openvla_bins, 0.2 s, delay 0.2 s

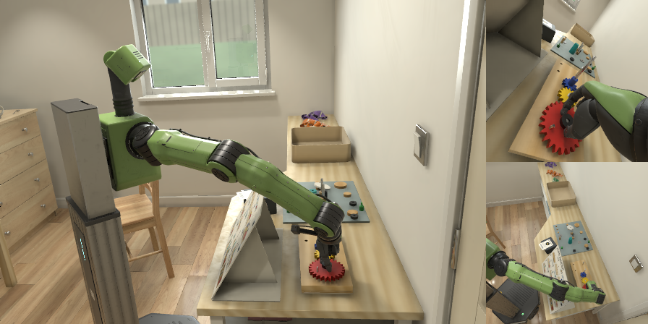R 235 290 1184, 7 94 33, 27 -33 91, 7, tips 3 31 124, 25 62 125, 7 44 69, -10 42 62. Base. Camera 737, -6 -94 -32

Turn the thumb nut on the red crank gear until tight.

128 128 128 128 128 128 22 125 130 128 132 125 128 128 128 128 128 128 128 128 128 128
